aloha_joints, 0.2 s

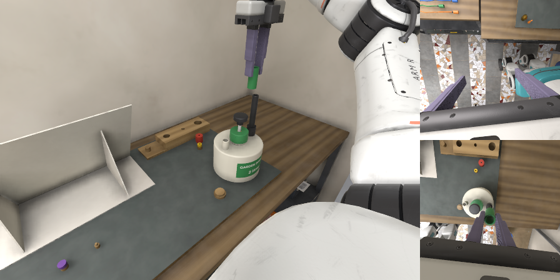R joints 147 64 -128 54 99 -115 -2, 396 -610 332, 0 0 -100, -25 -97 0, 26. L joints 20 120 26 117 -39 112 -140, 230 340 371, 0 0 -100, 0 -100 0, 128. Torso joints 378. Base. Head -51 35. Camera 125 -69 504, 51 -64 -57, -78 -62 0
[0.342, 2.102, 0.458, 2.040, -0.675, 1.952, -2.451, 1.00, 2.561, 1.120, -2.228, 0.935, 1.723, -2.009, -0.040, 0.21, 0.378, 0.000, 0.000, 0.000, -0.899, 0.611]

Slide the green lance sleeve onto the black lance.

[0.344, 2.101, 0.458, 2.041, -0.675, 1.953, -2.450, 1.00, 2.659, 1.166, -2.308, 1.029, 1.736, -2.012, -0.002, 0.18, 0.378, 0.000, 0.000, 0.000, -0.899, 0.611]
